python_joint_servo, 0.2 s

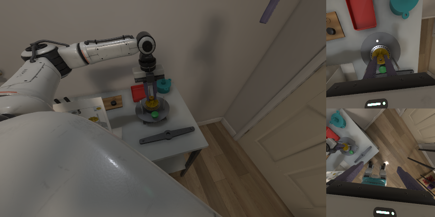R joints 147 -3 -124 46 153 -110 42, 439 -31 1335, 0 0 -100, 0 -100 0, 128. L joints 86 64 -83 102 89 -94 88, 451 342 975, 0 0 -100, 77 -64 0, 27. Torso joints 397. Base. Head 35 48. Camera 135 45 1365, 55 38 -74, 57 -82 0
right.servo_j([2.566, -0.052, -2.166, 0.796, 2.670, -1.919, 0.731])
right.gripper.move(0.128)
left.servo_j([1.505, 1.118, -1.450, 1.785, 1.556, -1.637, 1.540])
left.gripper.move(0.027)
torso.move(0.397)
base.move(0.000, 0.000, 0.000)
head.move(0.610, 0.838)

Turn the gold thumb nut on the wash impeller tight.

right.servo_j([2.566, -0.054, -2.166, 0.791, 2.671, -1.922, 0.731])
left.servo_j([1.505, 1.119, -1.448, 1.785, 1.557, -1.639, 1.016])
left.gripper.move(0.014)
head.move(0.609, 0.837)
